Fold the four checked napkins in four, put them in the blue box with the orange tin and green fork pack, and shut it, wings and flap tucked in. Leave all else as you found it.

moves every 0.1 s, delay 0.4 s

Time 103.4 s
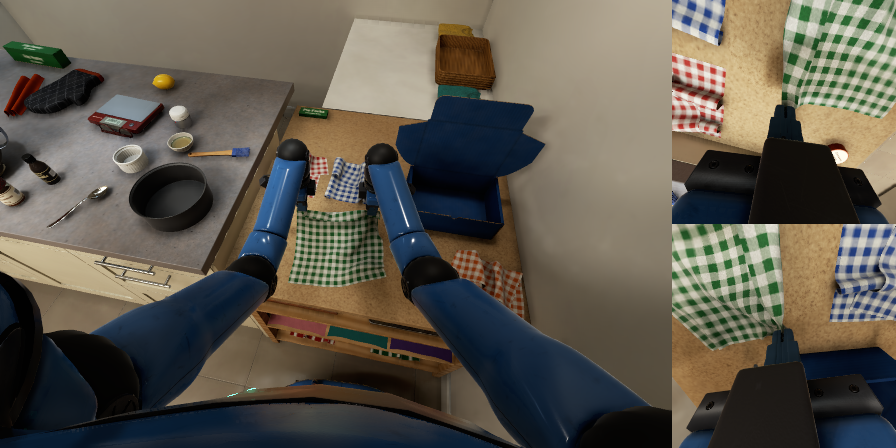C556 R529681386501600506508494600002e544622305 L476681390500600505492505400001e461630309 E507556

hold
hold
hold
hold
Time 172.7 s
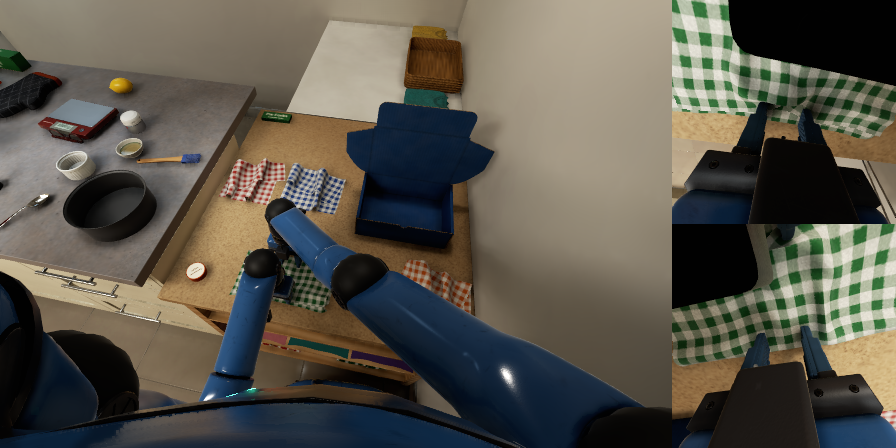C556 R467702355498600493402500522043e512611300 L462702327501600505598500478042e448649245 E507556

hold
R500502500499500500493 L499501500500500500493
hold
R501503499 L500502500
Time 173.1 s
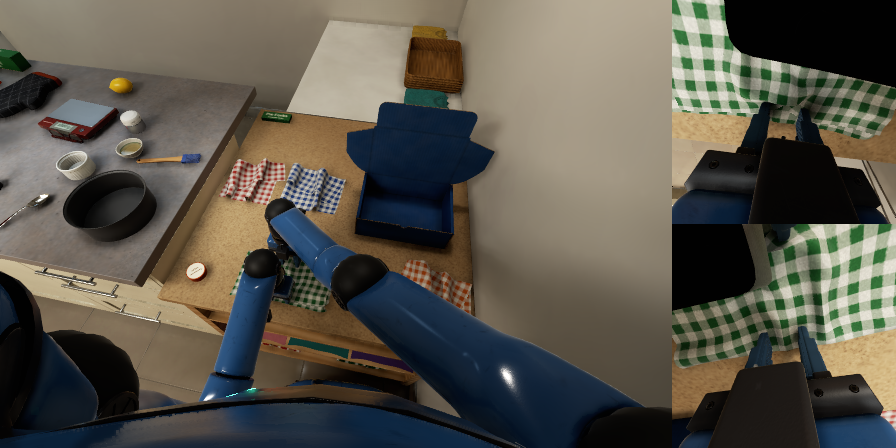C556 R467702355498600494402500522036e512611300 L462702327501600505598500478036e448649245 E507556

R501502499
hold
hold
hold
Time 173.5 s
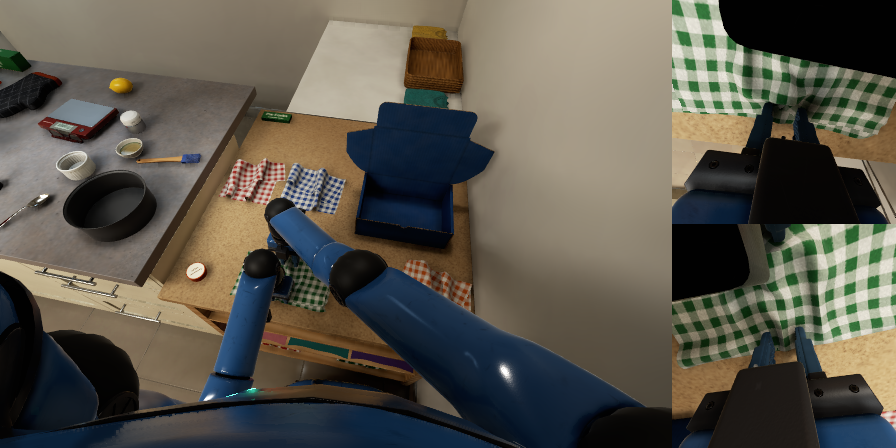C556 R467702355498600493402500522030e512610301 L462702327501600506598500478029e448649245 E507556

R501503499 L499503500
hold
L500502500
R501502499
hold
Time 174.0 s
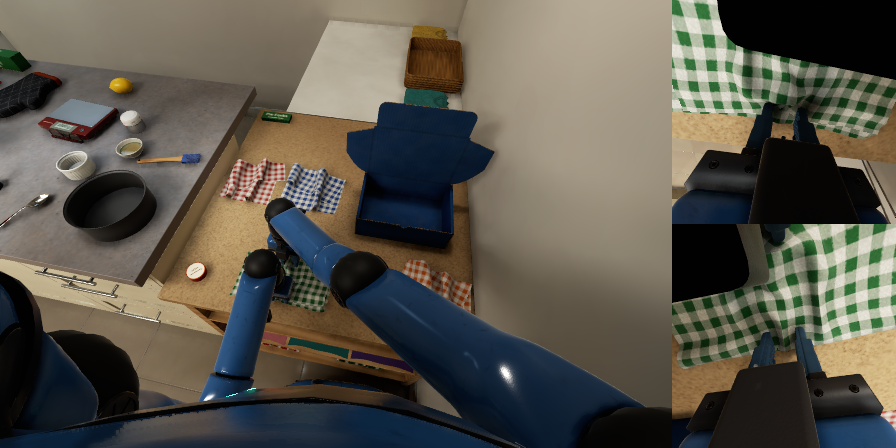C556 R467702355498600493402500522030e512610301 L462702327501600506598500478029e448649245 E507556

hold
R501503499
hold
R501502499
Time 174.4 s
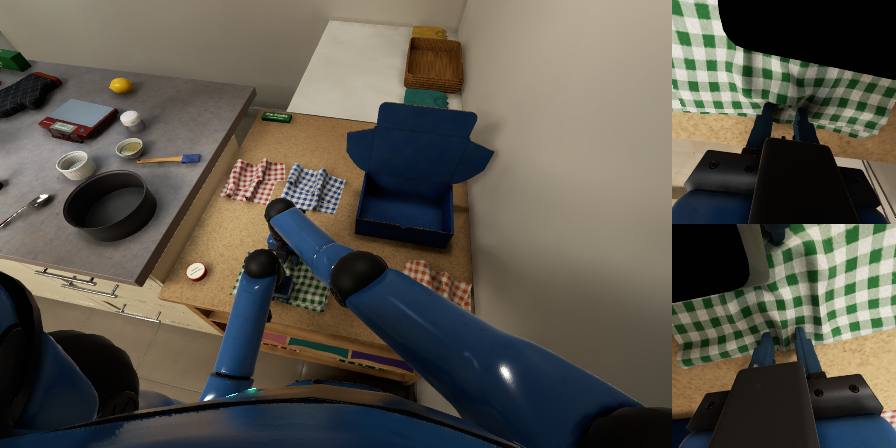C556 R467702355498600493402500522030e512610300 L462702327501600505598500478029e448649245 E507556

hold
hold
R501503499
hold
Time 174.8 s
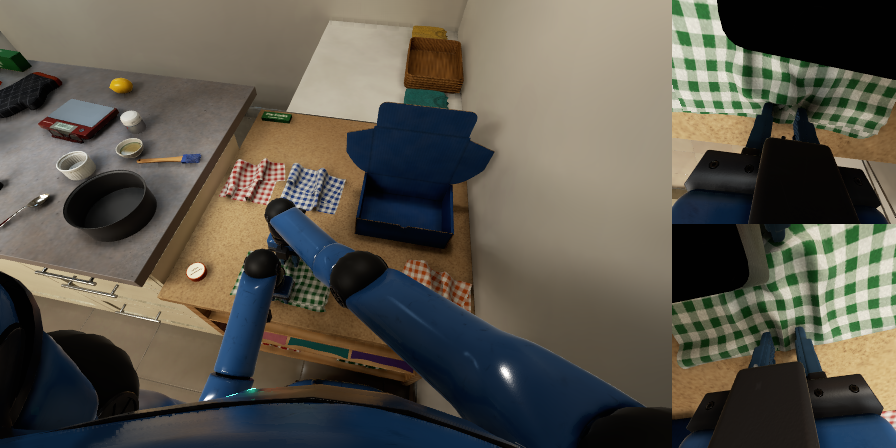C556 R467702355498600493402500522030e512610301 L462702327501600506598500478029e448649245 E507556

hold
R501502499 L499503500
hold
L500502500
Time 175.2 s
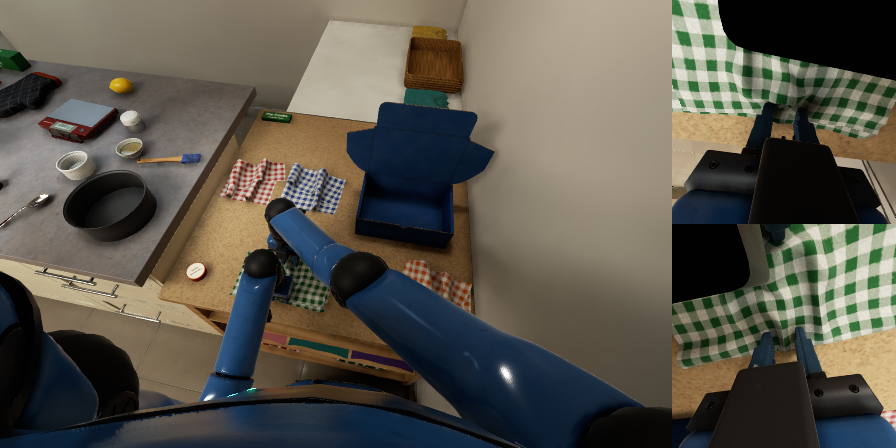C556 R467702355498600493402500522030e512610301 L462702327501600506598500478029e448649245 E507556

R501503499
hold
hold
R501502499 L499503500
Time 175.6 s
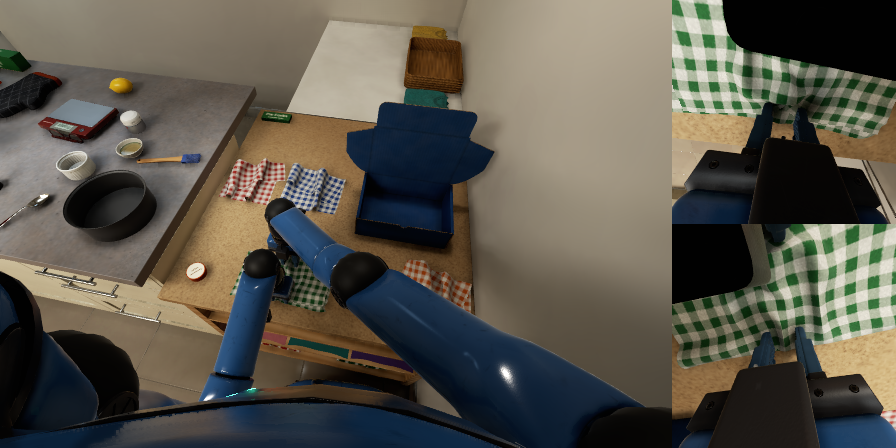C556 R467702355498600493402500522030e512610301 L462702327501600505598500478029e448649245 E507556

hold
hold
R501503499
L500502500
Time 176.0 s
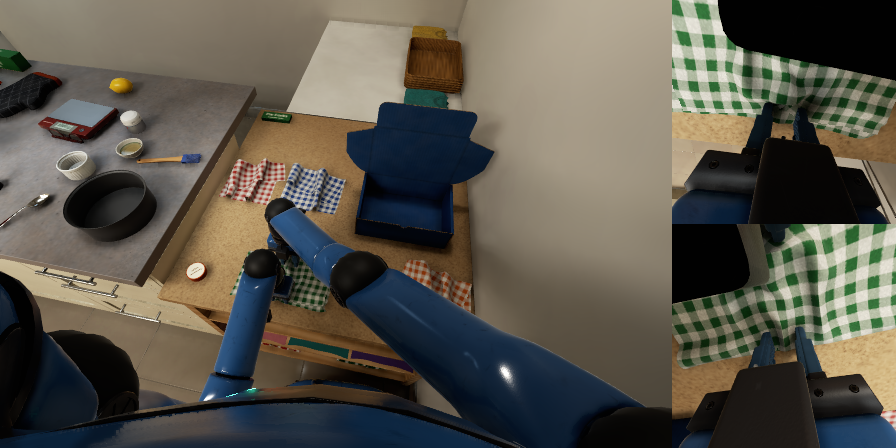C556 R467702355498600493402500522030e512610301 L462702327501600506598500478029e448649245 E507556

hold
L499503500
R501502499
hold
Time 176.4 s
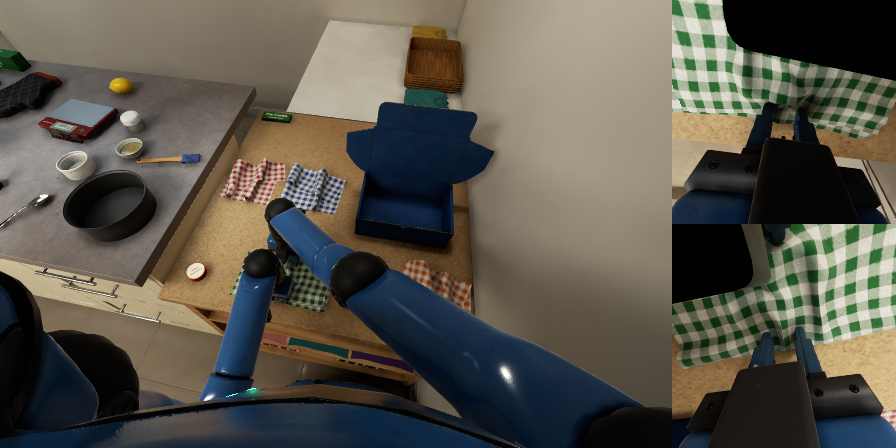C556 R467702355498600493402500522030e512610301 L462702327501600506598500478029e448649245 E507556

hold
R501503499
hold
hold
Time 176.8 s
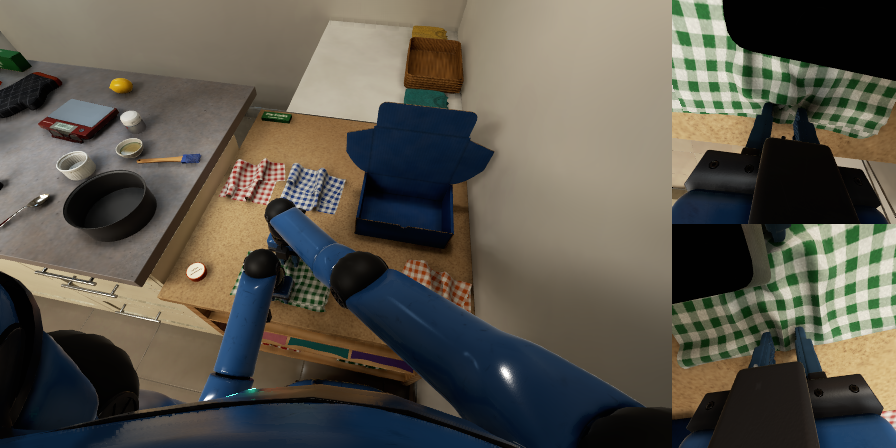C556 R467702355498600493402500522030e512610301 L462702327501600505598500478029e448649245 E507556

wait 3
R501502499
hold
hold
R501503499 L500502500
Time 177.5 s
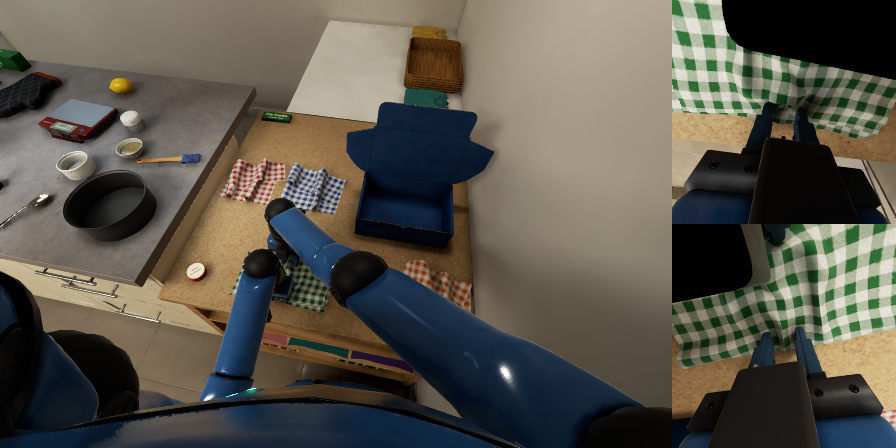C556 R467702355498600493402500522030e512610301 L462702327501600506598500478029e448649245 E507556

hold
L499503500
hold
R501502499500500500492 L500503500500500500492
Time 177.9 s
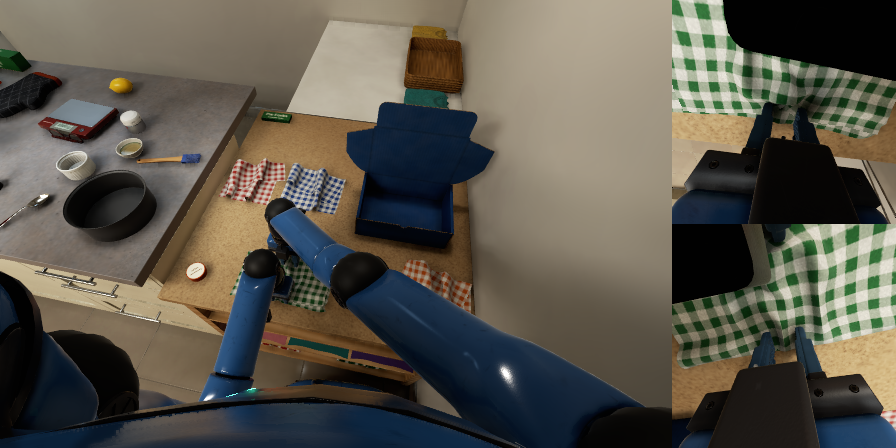C556 R467702355498600493402500522030e512610301 L462702327501600505598500478029e448649245 E507556

hold
R501503499
hold
L499502500
hold
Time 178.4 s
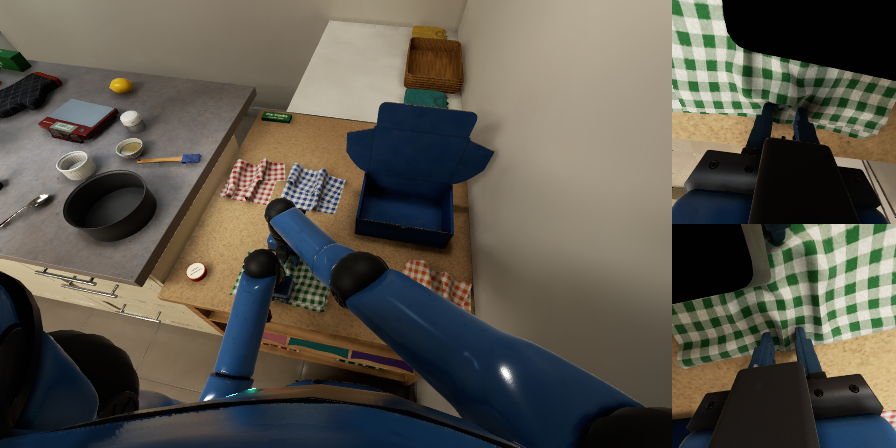C556 R467702355498600494402500522029e512611300 L462702327501600506598500478029e448649245 E507556

R501502499499500499492 L500503500499500501492
hold
L499503500500500500500
R501503500
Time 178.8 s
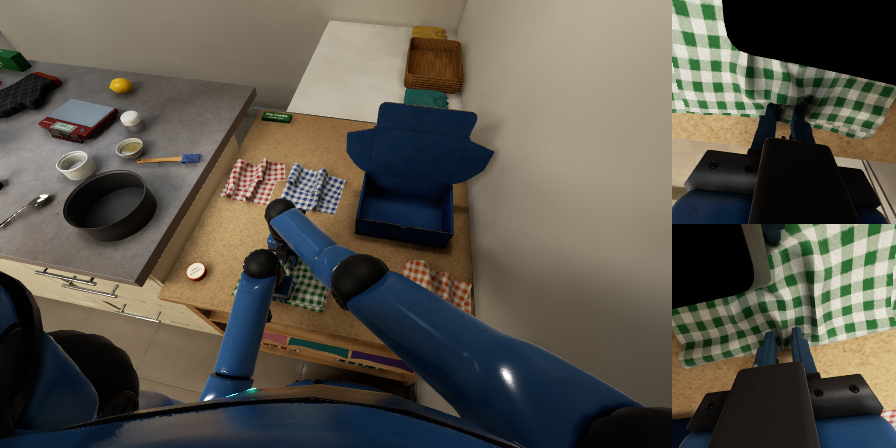C556 R467702355498600494402500522022e512611300 L462702327501600506598500478022e448649245 E507556

R501503500500500500494 L499503500500500500494
L499502500
hold
L500503500
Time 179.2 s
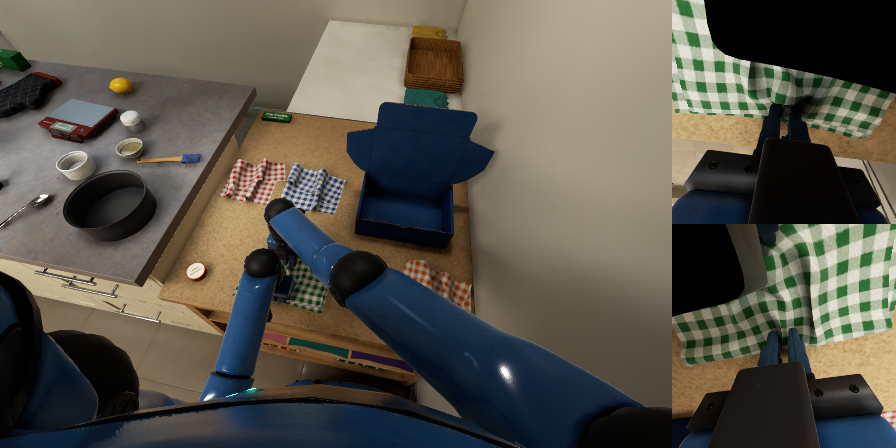C556 R467702355499600493402500522014e511609301 L462702327501600505598500478014e448649245 E507556

R502502499499500500495 L500503500500500500495
hold
hold
R501503500
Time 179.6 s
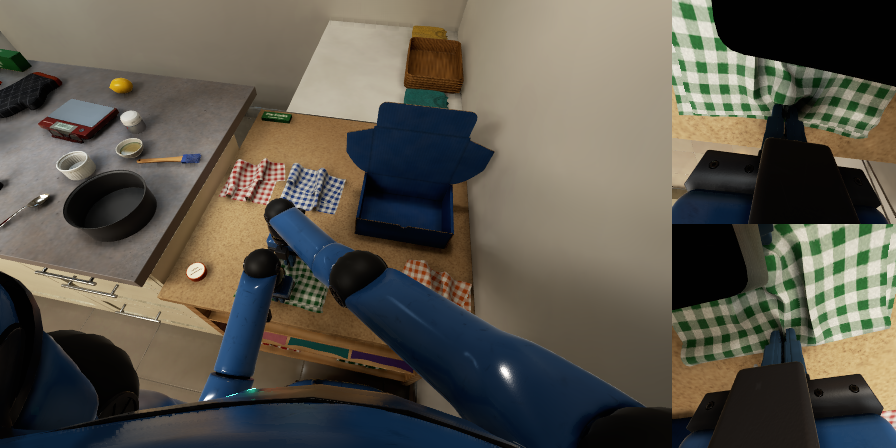C556 R467702355499600494402500522007e511610301 L462702327501600505598500478007e448649245 E507556

hold
hold
hold
R501501500 L500500500
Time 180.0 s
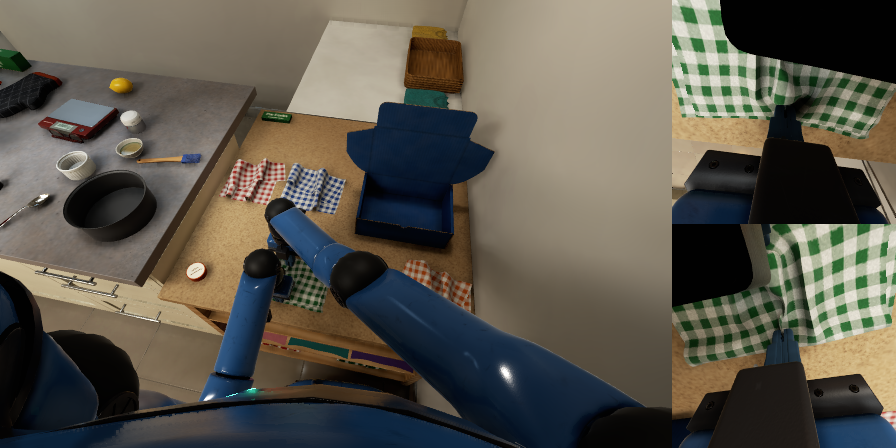C556 R467702355498600493402500522002e511609301 L462702327501600506597500478001e448649245 E507556

R501498500 L500497500
R502493500 L500492499
R502487500 L501487499
R502483499 L502484499
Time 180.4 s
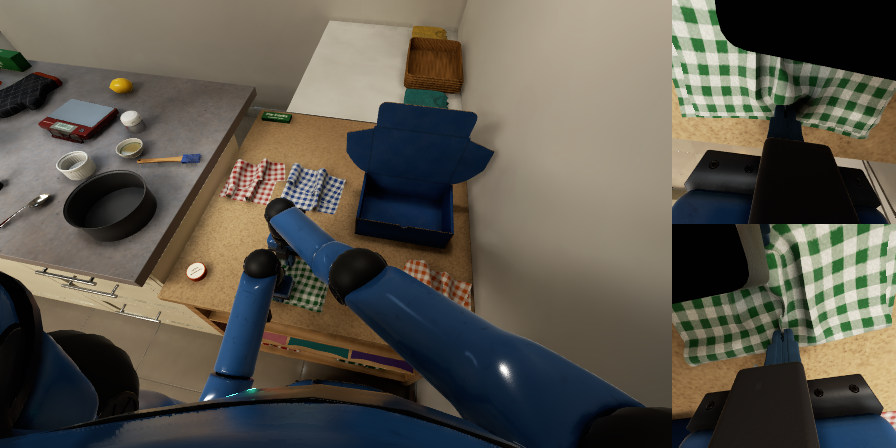C556 R467702355498600493402500522002e511609301 L462702327501600506597500478001e448649245 E507556

R502482499 L502483499
R501484499 L501484500
R501487500 L501487500
R501491500 L501490500
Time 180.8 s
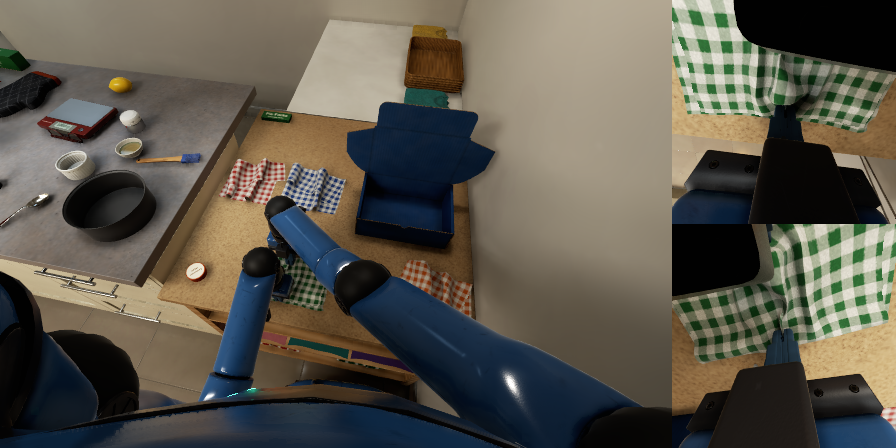C556 R468698354498600493402500522002e515616297 L463698326501600506597500478001e448649245 E507556

R501494500 L501494500
L500497500
hold
hold
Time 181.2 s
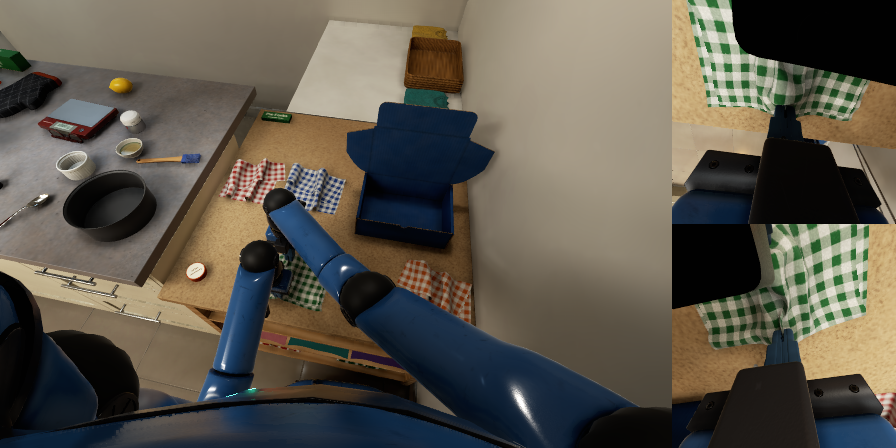C556 R468691354498600493402500522002e516619295 L463691326501600506597500478001e449650246 E507556

hold
hold
R500496500501501500500 L500496500500501500500
R501491500501502500500 L500492500
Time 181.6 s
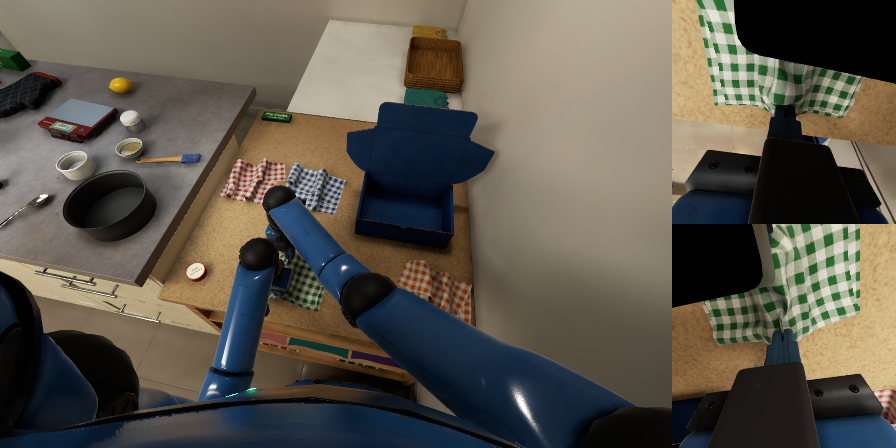C556 R469690354499600493402500522002e516619295 L463690326501600505597500478001e449650247 E507556

R502486500502503500500 L500487501501502500500
R503482501502504500500 L500482502502504500500
R504480502502504499500 L499478502502505500500
R505478503503505499500 L500478503503505500500
R506480502503507500500 L500480504503507501500
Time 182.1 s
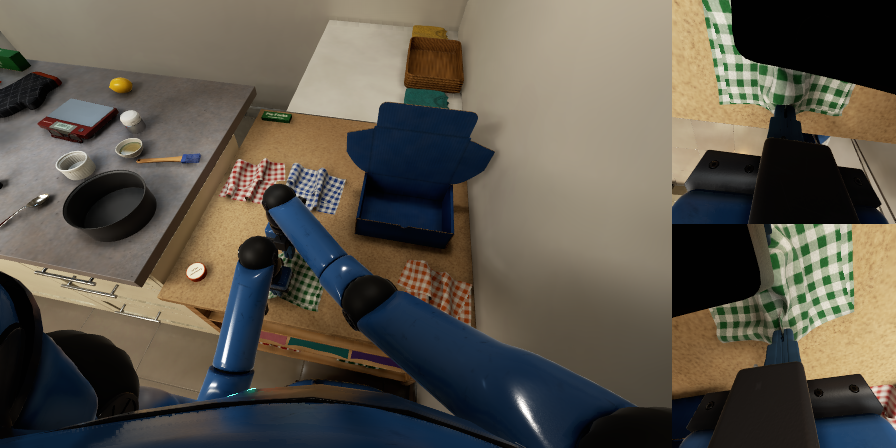C556 R469686354498600495403499525002e517621293 L463687327501600506597500476001e449650247 E507556

R507483502503508501500 L501483504503508501500
R508485502504509501500 L502485505504509501500
R509486503505510501500 L502485506505510501500
R511487503505511501500 L502486507505510501500
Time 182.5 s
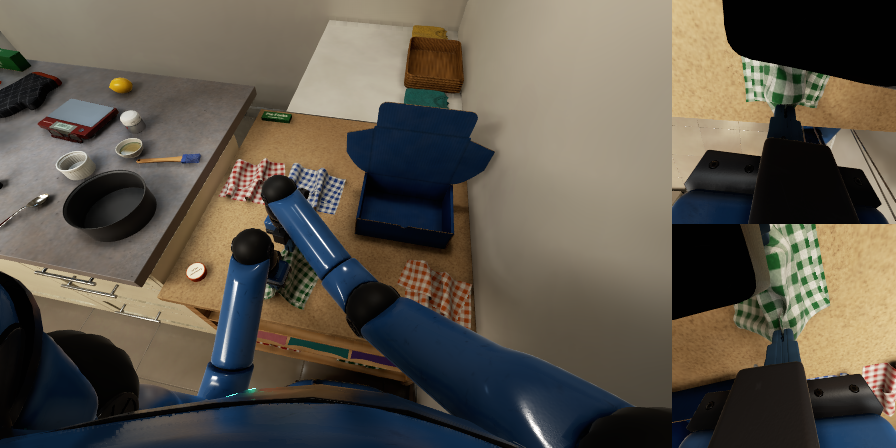C556 R471677355498600499406499533002e519624291 L463677328502599511594502467001e449650249 E507556

R512487503505511501500 L503487508505511501500
R512488503505510500500 L504489508505511501500
R513489503504510500500 L504489508505510501500
R514490502504510501500 L505489508505510501500
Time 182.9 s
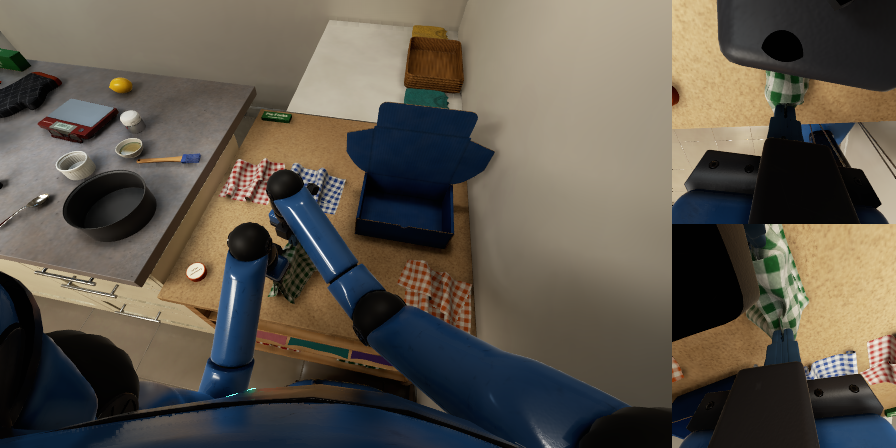C556 R475671356497600506412494546002e522628289 L464671331503598517589506454001e449650251 E507556

R515490502505510501500 L505489509505510501500
R516490502505511501500 L506490509505510501500
R516490503505511501500 L506490509505510501500
R516491502505510501500 L506490509504510502500
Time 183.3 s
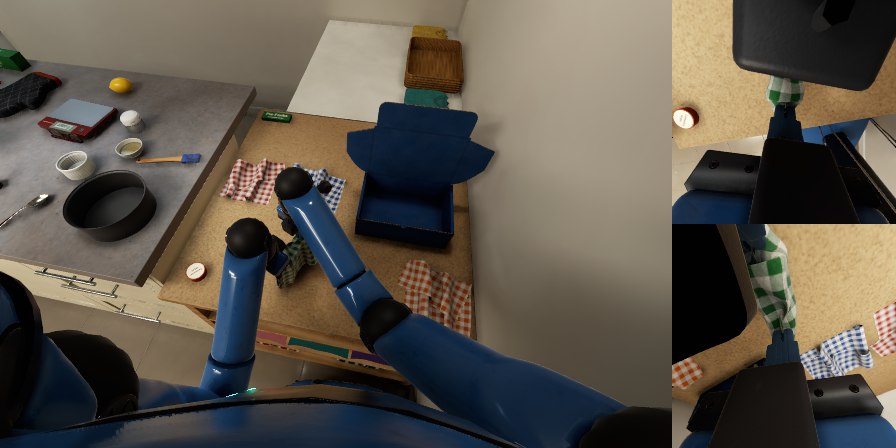C556 R481666358497599514420489559002e526631286 L466666334504597524580511441001e450650253 E507556

R516490502504510502500 L507490509504511503500
R518490501504510503500 L509490509504511503500
R519490501505510503500 L511490509505510503500
R521490501504510503500 L513490509505509503500
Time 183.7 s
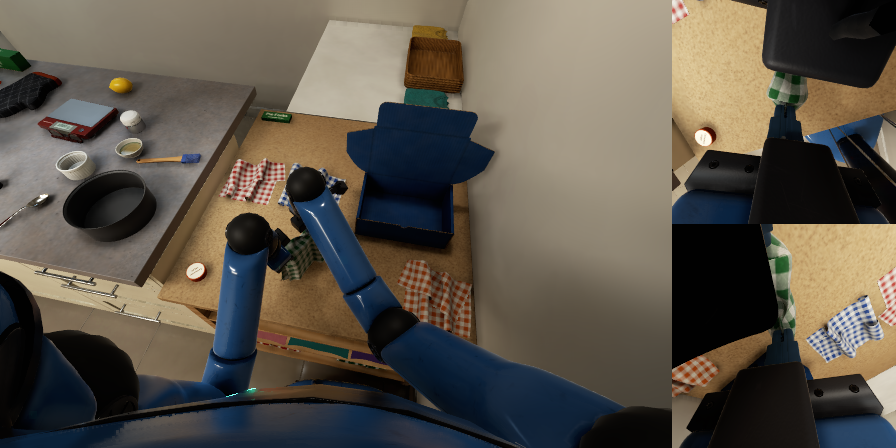C556 R488661359498597522431482570002e529634283 L468661339507595530570517430001e450650256 E507556

R522490500504510504500 L515490509504509504500
R523491500504510504500 L517491509504510504500
R523491500504510503500 L518491509504510503500
R524491500505510503500 L520490509504510503500
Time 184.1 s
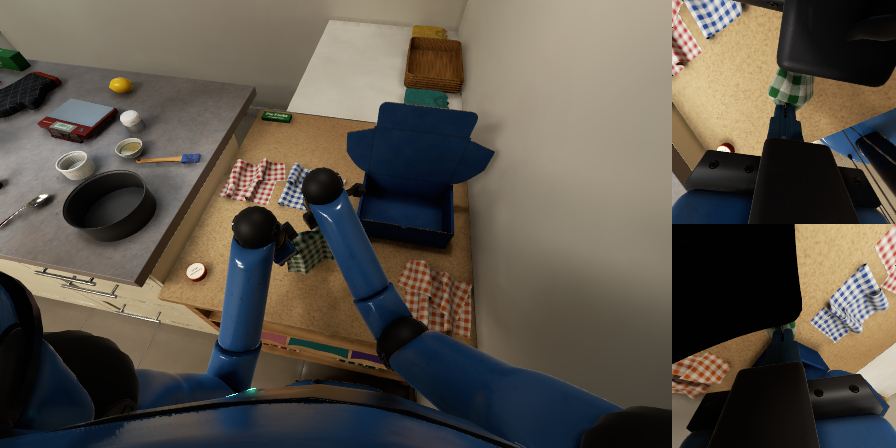C556 R496657359497596529443475578002e534637281 L473657343507593536557526422001e452649260 E507556

R525491500505510503500 L521490510505510504500
R526492500504510503500 L521492509505510504500
R525492500504510503500 L522492509504510503500
R525493500504510503500 L522492510504510503500
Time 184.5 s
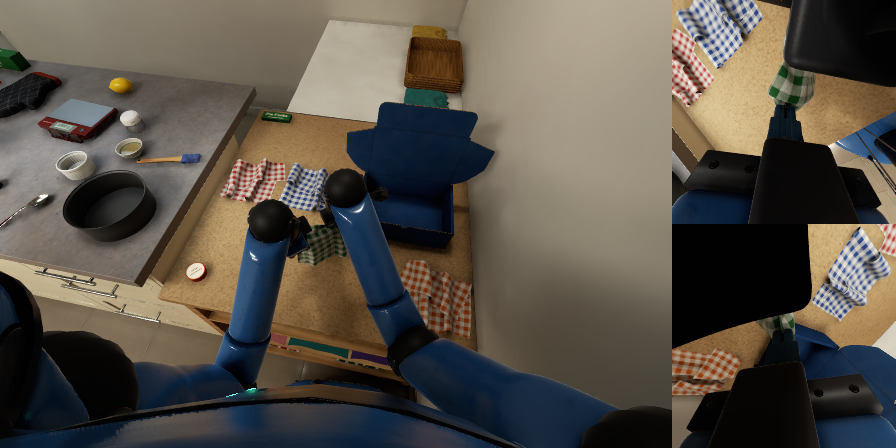C556 R507652359496593536458466584002e539640277 L482653347508591540543533416001e454649265 E507556

R525493501504510503500 L522493510505510503500
R524494501504510504500 L522494510505510503500
R523494501504509504500 L521494510504510504500
R523495500503508503500 L520495509502508504500
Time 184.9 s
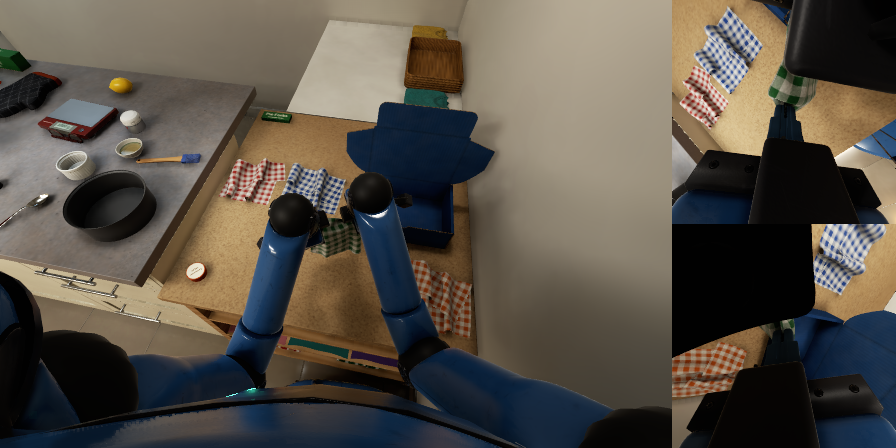C556 R518649359498591542473459587002e543642274 L491649352509589545527541413001e458648270 E507556

R523496501502508503500 L520496509501507503500
R522496502501507503500 L520496509501507503500
R522496502501506503500 L521496509501507504500
R522496502501507503500 L521496510501506504500
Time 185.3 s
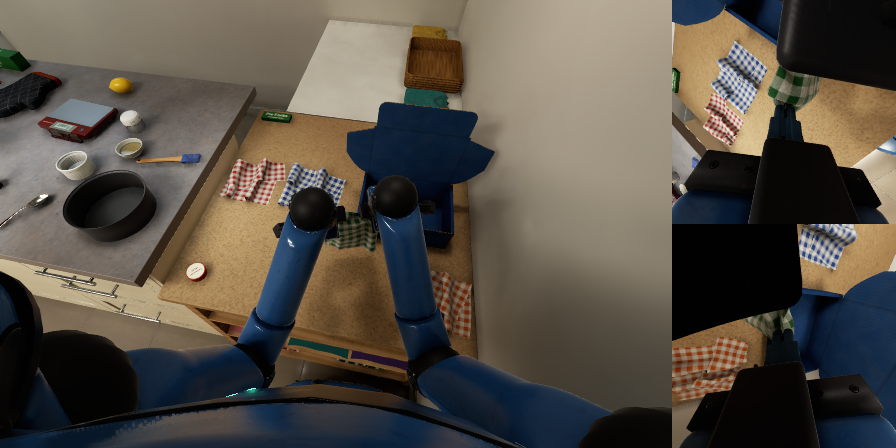C556 R529647359499588547487453587002e548644271 L501647356511587548512547413001e463646275 E507556

R522497502501507504500 L522496510501506503500
R522497502501507504500 L522497510501507503500
R522497502501507503500 L522497510501507504500
R522497503501506503500 L522497510501507504500
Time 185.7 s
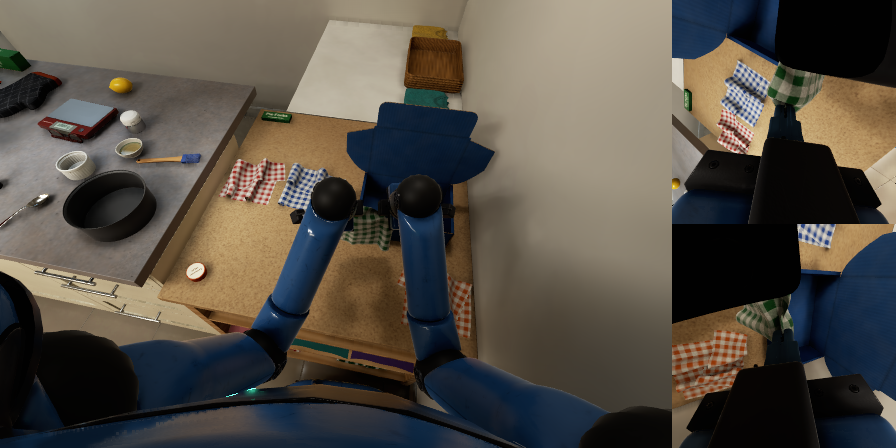C556 R538645360499587549499451587002e551644271 L510645360511587548501548412001e468644280 E507556

R521498504501506503500 L522498510501506503500
R519498503500506503500 L520498509501506503500
R517498502500506503500 L517498507501505503500
R512499502501504502500 L513499505501504502500
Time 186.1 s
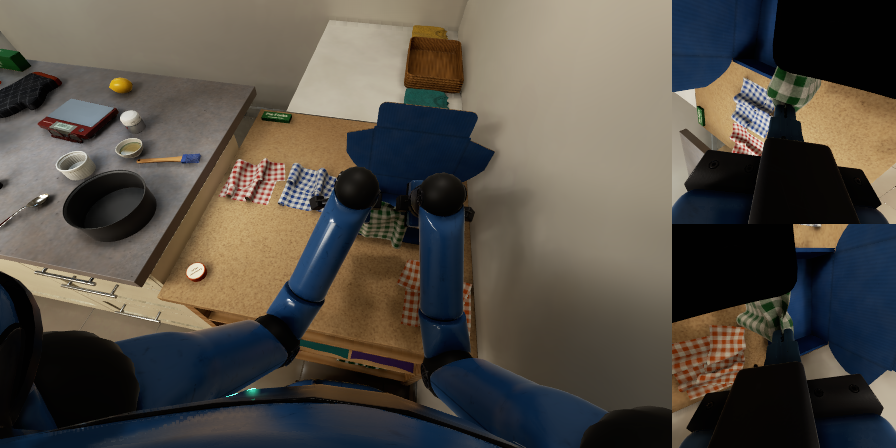C556 R548644361499586550511450586002e554644271 L520644365511587548489549414001e474640285 E507556

R507500501501502501500 L508500503
R503500500 L503499502500501500500
R501499500
hold
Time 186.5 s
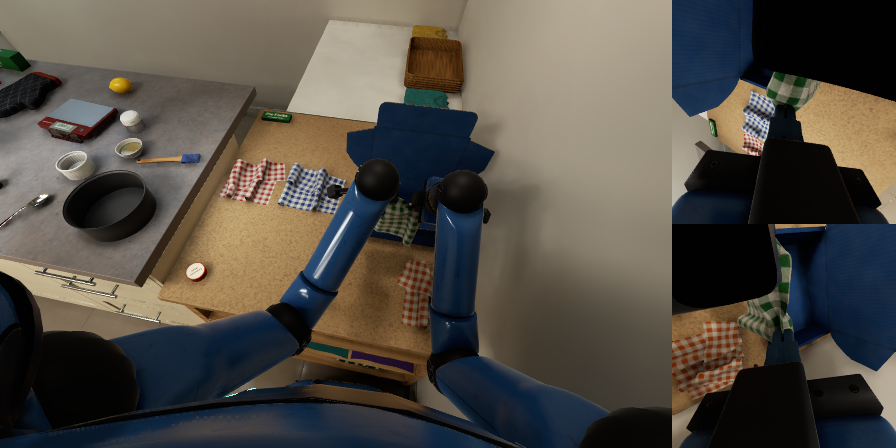C556 R555643363499586551520450584002e556644271 L528644368511587548480549415001e479637289 E507556

hold
hold
hold
hold
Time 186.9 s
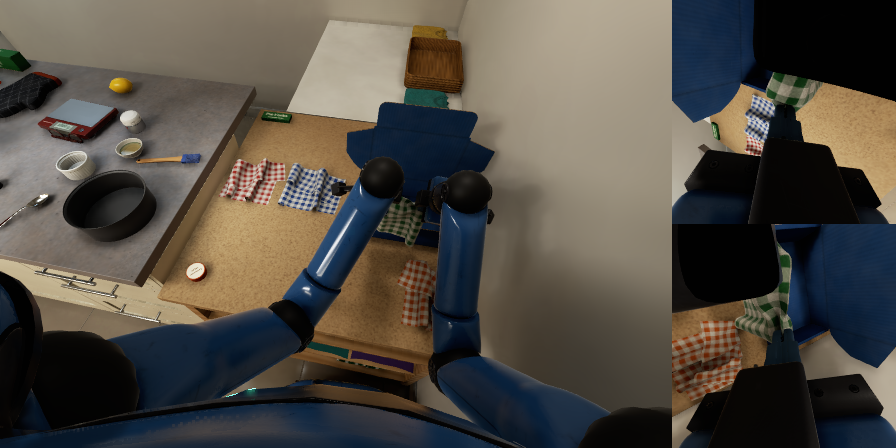C556 R556643363499586551520450584002e557644272 L529644369512587548479549416001e480637289 E507556

hold
hold
hold
hold
